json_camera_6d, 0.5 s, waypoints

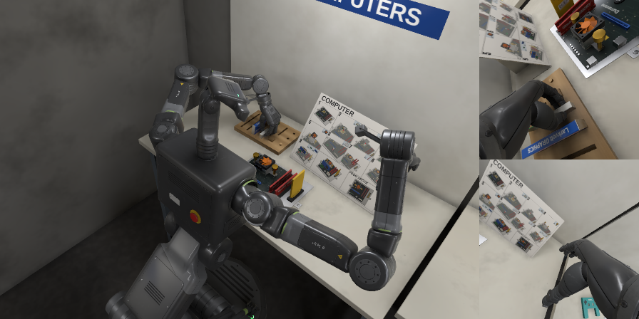R 429 47 1078, -1 72 69, 69 -50 53, 96, tips 15 -12 123, 21 106 124, 4 106 125, -13 107 122, -28 104 102. L 113 -125 1674, -18 59 79, -72 -62 30, 8, tips 16 -37 124, 25 -59 126, 6 -59 125, -9 -40 58, -21 -41 53. Base. Camera 1110, 1 -72 -69
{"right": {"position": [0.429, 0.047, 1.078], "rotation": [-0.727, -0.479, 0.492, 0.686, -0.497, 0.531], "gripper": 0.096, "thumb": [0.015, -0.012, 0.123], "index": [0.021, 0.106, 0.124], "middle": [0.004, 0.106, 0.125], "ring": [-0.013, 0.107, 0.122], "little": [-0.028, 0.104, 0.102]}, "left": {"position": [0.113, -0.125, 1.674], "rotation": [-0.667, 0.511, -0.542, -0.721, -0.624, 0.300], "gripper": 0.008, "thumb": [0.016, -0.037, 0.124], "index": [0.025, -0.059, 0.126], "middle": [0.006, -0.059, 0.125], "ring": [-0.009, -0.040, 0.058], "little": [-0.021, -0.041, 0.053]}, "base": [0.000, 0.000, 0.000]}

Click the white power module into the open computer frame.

{"right": {"position": [0.429, 0.047, 1.078], "rotation": [-0.727, -0.479, 0.492, 0.687, -0.497, 0.530], "gripper": 0.096, "thumb": [0.015, -0.012, 0.123], "index": [0.021, 0.106, 0.124], "middle": [0.004, 0.106, 0.125], "ring": [-0.013, 0.107, 0.122], "little": [-0.028, 0.104, 0.102]}, "left": {"position": [0.112, -0.146, 1.653], "rotation": [-0.667, 0.511, -0.542, -0.721, -0.626, 0.298], "gripper": 0.000, "thumb": [0.023, -0.082, 0.094], "index": [0.018, -0.033, 0.112], "middle": [0.004, -0.036, 0.111], "ring": [-0.010, -0.043, 0.056], "little": [-0.021, -0.042, 0.051]}, "base": [0.000, 0.000, 0.000]}
